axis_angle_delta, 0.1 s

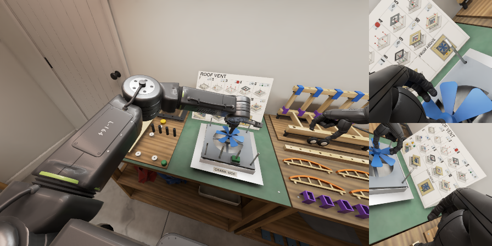R 538 -362 227, 0 0 -100, 82 58 0, 24, tips 13 14 105, 13 65 106, 5 37 62, -8 33 56, -18 32 50. L 578 -86 131, 0 2 -100, -99 14 0, 33, tips 11 -16 104, 20 -62 106, 5 -62 105, -9 -34 55, -18 -33 50. Base. Camera 127 21 542, 71 19 -68, 26 -97 0

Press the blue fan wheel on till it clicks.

right position: 0.3 0.0 -0.1; rotation: 0.11 0.99 0.11 0.1; gripper: 2.4; thumb: 0.0 0.0 0.0; index: 0.0 0.0 0.0; middle: 0.0 0.0 -0.1; ring: 0.0 0.0 0.0; little: 0.0 0.0 0.0
left position: 0.2 0.1 -0.4; rotation: 0.21 -0.98 0.08 1.1; gripper: 1.8; thumb: 0.4 -0.5 0.1; index: 0.0 0.0 0.0; middle: 0.0 0.0 0.0; ring: 0.0 0.0 -0.1; little: 0.0 0.0 0.0
base: 0.0 0.0 0.0
